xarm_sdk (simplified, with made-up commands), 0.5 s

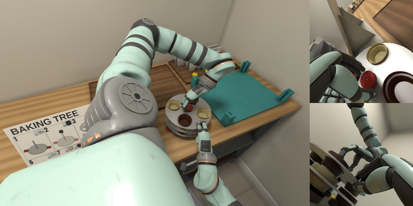R 309 299 105, 43 81 -40, 19 35 92, 0, tips 12 33 105, 18 45 105, 4 46 105. L 319 392 129, 0 1 -100, 99 15 0, 41, tips 13 -12 104, 18 -66 105, 3 -66 105. Base. Head 67 48. Camera 37 75 612, 24 61 -76, 92 -39 -3
right.set_servo_cartesian([309.0, 299.1, 104.8, 113.7, -0.2, 152.0])
right.set_gripper_position(0)
right.move_thumb(12.1, 33.1, 105.0)
right.move_index(18.1, 44.7, 105.3)
right.move_middle(3.7, 45.9, 105.0)
left.set_servo_cartesian([319.2, 391.6, 128.7, -179.8, -0.5, 98.6])
left.set_gripper_position(433)
left.move_thumb(12.8, -12.5, 104.3)
left.move_index(17.8, -65.9, 104.9)
left.move_middle(3.3, -66.4, 105.1)
base.move(0.0, 0.0, 0.0)
head.move(67.3, 48.4)

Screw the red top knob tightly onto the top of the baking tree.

right.set_servo_cartesian([308.9, 299.8, 105.0, 114.0, -0.2, 151.9])
right.move_thumb(14.8, 53.1, 97.0)
right.move_index(16.9, 35.8, 101.3)
right.move_middle(3.4, 41.7, 103.0)
left.set_servo_cartesian([318.9, 392.4, 121.4, -180.0, -0.3, 126.6])
left.set_gripper_position(320)
left.move_thumb(12.8, -17.5, 104.3)
left.move_index(17.8, -60.9, 104.9)
left.move_middle(3.4, -59.8, 105.1)
